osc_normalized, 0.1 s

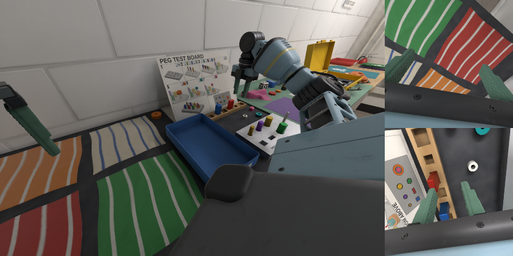R 368 -704 115, 1 0 -100, -94 34 -1, 41. L 432 -2 239, 0 0 -100, 0 100 0, 110. Base. Head -54 37. Camera 199 -71 368, 46 -65 -60, -81 -58 0

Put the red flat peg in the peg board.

[0.036, -0.012, -0.005, 0.000, 0.000, 0.000, 0.25, 0.000, 0.000, 0.000, 0.000, 0.000, 0.000, -1.00, 0.000, 0.000, 0.000, 0.000, 0.000]
